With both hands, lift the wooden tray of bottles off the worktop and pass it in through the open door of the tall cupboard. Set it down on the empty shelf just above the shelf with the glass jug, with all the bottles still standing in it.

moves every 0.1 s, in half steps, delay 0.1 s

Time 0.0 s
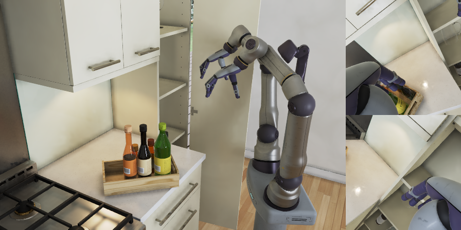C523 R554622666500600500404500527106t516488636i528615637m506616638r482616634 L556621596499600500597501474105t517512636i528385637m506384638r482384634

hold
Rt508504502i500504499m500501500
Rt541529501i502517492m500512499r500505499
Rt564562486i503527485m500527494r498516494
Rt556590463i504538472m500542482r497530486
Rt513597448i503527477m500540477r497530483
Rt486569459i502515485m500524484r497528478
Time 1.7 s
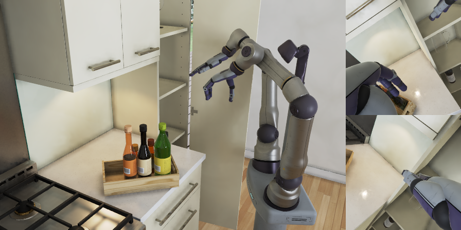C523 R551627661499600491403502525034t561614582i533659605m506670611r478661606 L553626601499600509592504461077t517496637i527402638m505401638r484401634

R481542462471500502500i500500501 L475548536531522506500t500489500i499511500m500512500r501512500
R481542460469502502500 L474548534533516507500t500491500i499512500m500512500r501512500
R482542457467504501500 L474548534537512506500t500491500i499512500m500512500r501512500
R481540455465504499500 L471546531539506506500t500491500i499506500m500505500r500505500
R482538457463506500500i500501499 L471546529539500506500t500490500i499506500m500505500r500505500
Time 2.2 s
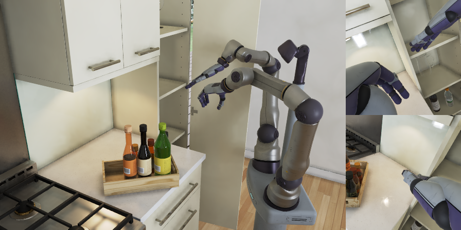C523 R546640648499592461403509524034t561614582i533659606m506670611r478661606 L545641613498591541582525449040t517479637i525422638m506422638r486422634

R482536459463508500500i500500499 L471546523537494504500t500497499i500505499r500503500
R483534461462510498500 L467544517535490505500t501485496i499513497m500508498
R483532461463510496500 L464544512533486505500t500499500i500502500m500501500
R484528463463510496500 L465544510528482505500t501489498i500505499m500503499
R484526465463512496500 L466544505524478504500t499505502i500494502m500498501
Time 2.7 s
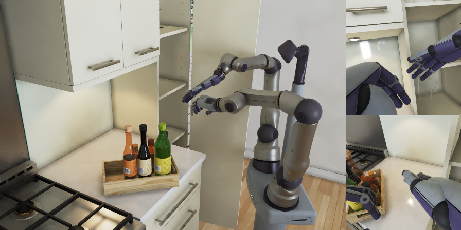C523 R541649635497573432406520526033t561614582i533659605m505670611r478661606 L536652620490573567584543466021t517467636i524431637m506427637r486425634

R485526469465514493500i500500501 L465544499521476507500i500496501
R483524469465514493500 L463544496517472508500
R484522473467514493500 L465542493514470506500
R485520475467514493500 L466544491508470508500
R483520476467514493500i500501499 L470546488505470511500
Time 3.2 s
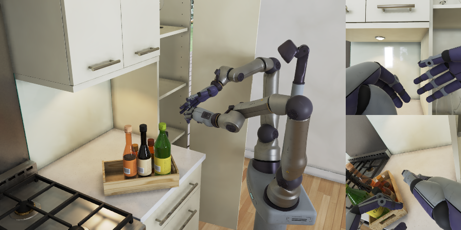C523 R536654625491548412411536528034t561614582i533659606m506670611r478661606 L526663620468559574586552495028t516471637i524427638m506426638r486425634

R483520478467516493500 L473546485501468512500
R483518478466516491500 L474546480497468511500
R484518480468516490500 L475546478491468513500
R484520480468518490500 L477548475487468514500
R487518483470516490500 L482546472485468514500
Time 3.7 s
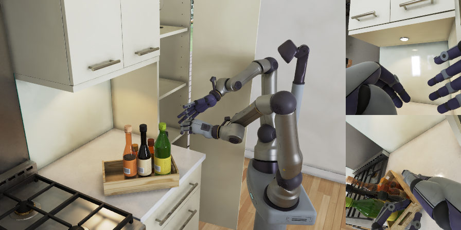C523 R531658618480520404419552527034t561614582i534660605m505670611r478661606 L517676614442555559577561518028t516471637i524427638m505426638r486425634

R487518483473516491500 L484546471481470514500
R487518485473516493500 L486544471479472514500
R487518485475516492500 L488540470477472515500
R488516487477516492500 L490538470477474515500
R490518488479516491500 L492538471475476513500
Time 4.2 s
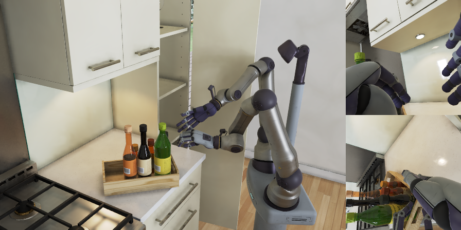C523 R527662614466497406428565524034t561614582i534660605m506670611r478661606 L512688605422554530561575525028t516471637i524427638m506426638r486425634

R491518490479514493500 L493536469475476513500
R491520490479514493500 L495534468473476514500
R493520490481514493500 L497534468472476512500
R493520491482516495500 L499534467472476512500
R494516493484514496500 L500532469474480511500
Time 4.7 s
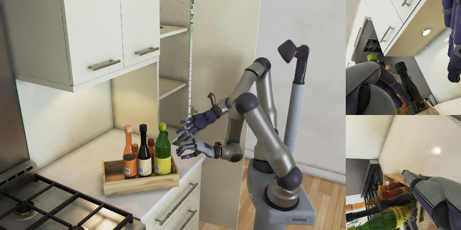C523 R524666611452482414436574520034t561614582i534660605m505670611r478661606 L511697594412548498547587517028t516471637i524427638m506426638r486425634

R496514495489510497500 L499526475479484508500
R497510497493506498500 L500518484485488506500
R497506497495504497500 L499512490491492505500
L500506494496496501500
hold
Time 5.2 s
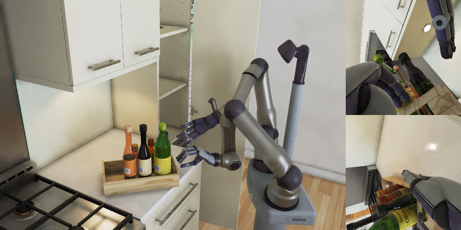C523 R523669610445477420439577519034t561614582i534660605m505670611r478661606 L510703588411541481540591509028t516471637i524427638m506426638r486425634

R500500500
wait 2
L494498502
L483496505
L476494504500498500500
L474494505
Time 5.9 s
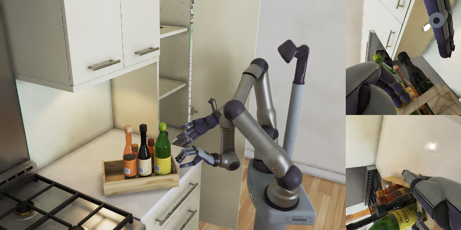C523 R523669610445477420439577519034t561614582i534660605m506670611r478661606 L508702588411541480540591509028t516471637i524427638m506426638r486425634

L476496503
L475498499
L476500494
L476500494
L482500497
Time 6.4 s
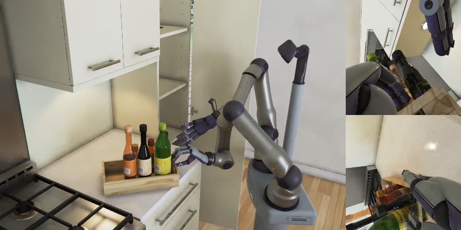C523 R523669610445477420439577519034t561614582i534660605m505670611r478661606 L501701588411541479540591509028t516471637i524427638m505426638r486425634

L487500497
L493500498
hold
hold
Lt500496500i500505500m500504500r500503500
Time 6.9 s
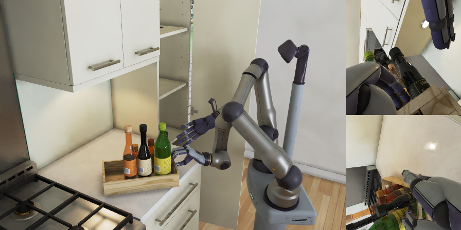C523 R523669610445477420439577519034t561614582i534660605m506670611r478661606 L499701588411541480540591509028t516471637i524427638m505426638r486426634

Lt500494500i499506500m500505500r500505500
Lt500494500i499506500m500505500
Lt500495500i499506500m500505500r500505500
Lt500500499i499506500m500505500r500505500
Li499506500m500505500r500505500
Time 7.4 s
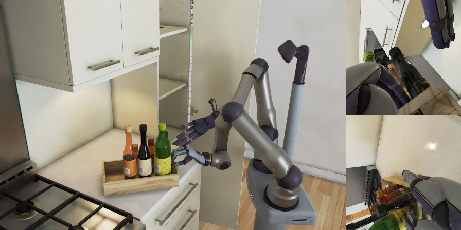C523 R523669610445477420439577519034t561614582i534660605m506670611r478661606 L499702588411541480540591509016t516466637i524434638m506433638r487432634

Li499507500m500505500r500505500
Li499507500m500505500r500505500
L500500500t500500501m500505500r500505500
Lm500505500r500505500
Lt501492499i499506498m500502499r501507500
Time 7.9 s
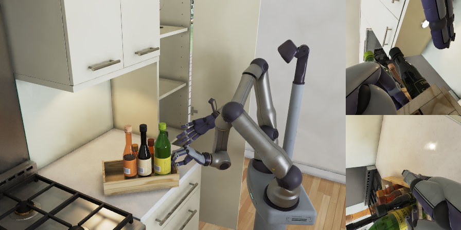C523 R523669610445477420439577519034t561614582i534660605m505670611r478661606 L499701588411541480540591509009t516468637i523443639m505440638r487440634

Lt502477492i499515494m500505497r501507500
Lt504465484i498523489m500508494
Lt504463483i498524488m500508495r501507497
Lt504464483i498526487m500507496r501508496
Lm500505499
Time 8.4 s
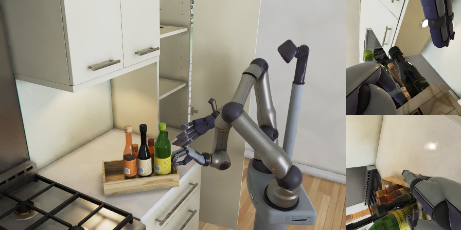C523 R523669610445477420439577519034t561614582i534660605m506670611r478661606 L498702587411541480540591509000t517463636i523445638m506448634r488446634

hold
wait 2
L502488501
L502478499
R503502495 L505474496
R503504489498500499500 L508474490501502502500
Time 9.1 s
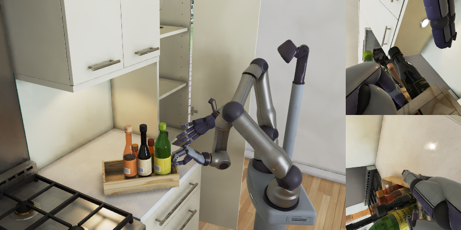C523 R523669610445477419439577519034t561614582i534660605m506670611r478661606 L498701587411541480540591509000t516466636i522449637m505451634r488449633

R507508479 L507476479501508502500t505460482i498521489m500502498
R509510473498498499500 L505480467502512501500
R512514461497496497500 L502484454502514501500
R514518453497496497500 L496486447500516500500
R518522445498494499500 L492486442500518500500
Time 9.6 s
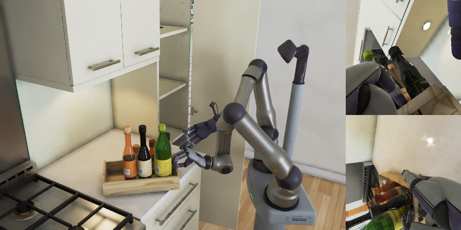C523 R525673601447476419441579515034t561614582i534660605m506670611r478661606 L498700578409541490541591504000t517464635i522451636m505453632r489453631

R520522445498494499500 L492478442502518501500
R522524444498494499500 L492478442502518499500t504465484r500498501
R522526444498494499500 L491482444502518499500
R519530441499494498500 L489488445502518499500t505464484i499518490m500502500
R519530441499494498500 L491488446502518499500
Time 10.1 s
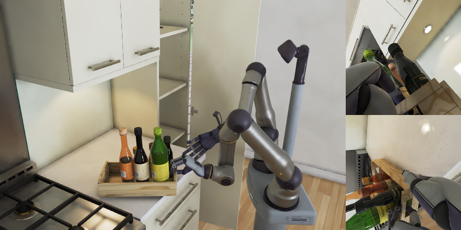C523 R531680585451475417441580511034t561614582i534660605m505670611r478661606 L496699563409540505540591497000t516462635i522453635m506453632r489455630

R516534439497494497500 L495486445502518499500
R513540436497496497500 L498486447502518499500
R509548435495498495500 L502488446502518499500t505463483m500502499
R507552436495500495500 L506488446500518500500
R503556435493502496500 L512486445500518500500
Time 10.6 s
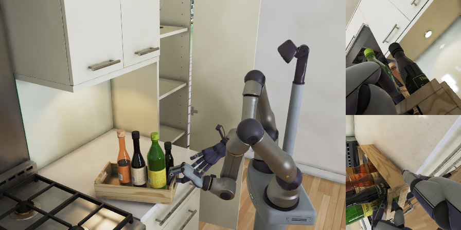C523 R534691568452474416444583506034t561614582i534660605m506670611r478661606 L496699549411540521539592491000t516461635i522452635m505453633r489454630

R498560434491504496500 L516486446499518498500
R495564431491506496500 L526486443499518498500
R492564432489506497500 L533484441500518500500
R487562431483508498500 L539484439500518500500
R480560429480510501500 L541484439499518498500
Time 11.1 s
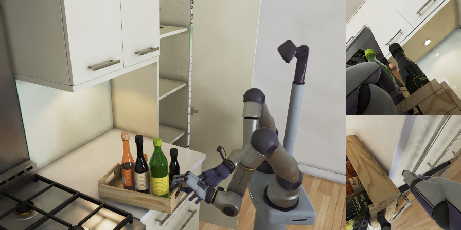C523 R532708549447465423446584499034t561614582i534660605m505670611r478661606 L502700535415539535536592485000t516461635i522452635m505453633r489453631

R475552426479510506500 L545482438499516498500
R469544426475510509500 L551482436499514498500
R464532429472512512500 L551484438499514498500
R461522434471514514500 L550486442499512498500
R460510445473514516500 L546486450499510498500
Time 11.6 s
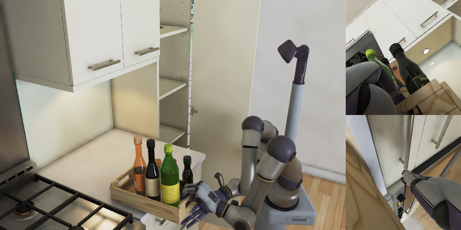C523 R522718529444443441437577485034t561614582i534660605m505670611r478661606 L514700520421540546534592480000t516461635i522452635m506453633r489453631

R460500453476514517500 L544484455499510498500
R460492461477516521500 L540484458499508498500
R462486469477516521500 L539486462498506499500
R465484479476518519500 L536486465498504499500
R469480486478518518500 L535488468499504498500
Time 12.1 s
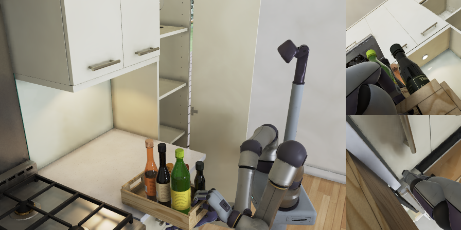C523 R512715520450421465422559480034t561614582i534660605m505670611r478661606 L524699510424540551533592478000t516461635i522452635m505453633r489453631

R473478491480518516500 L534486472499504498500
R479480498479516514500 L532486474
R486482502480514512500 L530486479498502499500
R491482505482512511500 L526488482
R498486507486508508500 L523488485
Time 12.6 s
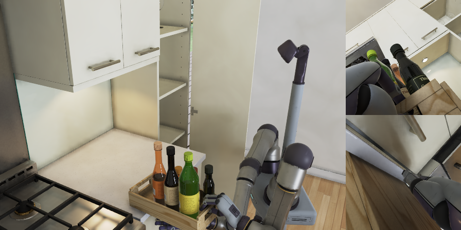C523 R507710520458410488412544482034t561614582i534660605m505670611r478661606 L531699504425539553532592477000t516461635i522452635m506453633r489453631

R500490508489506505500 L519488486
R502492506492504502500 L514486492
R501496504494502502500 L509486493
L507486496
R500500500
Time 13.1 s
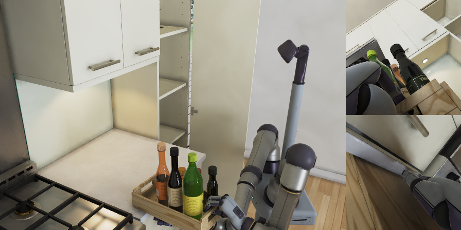C523 R508708522460408496410540482034t561614582i534660605m505670611r478661606 L534699503425539553532592477000t516461635i522452635m506453633r489453631

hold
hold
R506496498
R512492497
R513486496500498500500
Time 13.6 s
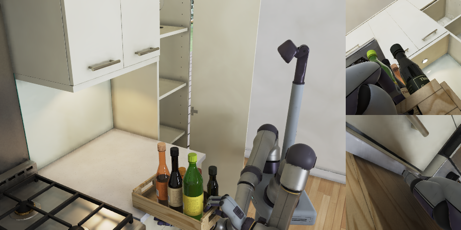C523 R508708522460408496410540482034t561614582i534660605m505670611r478661606 L534699503425539553532592477000t516461635i522452635m505453633r489453631

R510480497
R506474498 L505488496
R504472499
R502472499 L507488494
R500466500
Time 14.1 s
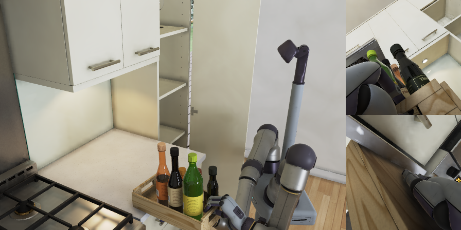C523 R510702521459409495411542482036t561614582i534661603m505672608r478662604 L534699503425539553532592477000t516461635i522452636m505453633r489453631

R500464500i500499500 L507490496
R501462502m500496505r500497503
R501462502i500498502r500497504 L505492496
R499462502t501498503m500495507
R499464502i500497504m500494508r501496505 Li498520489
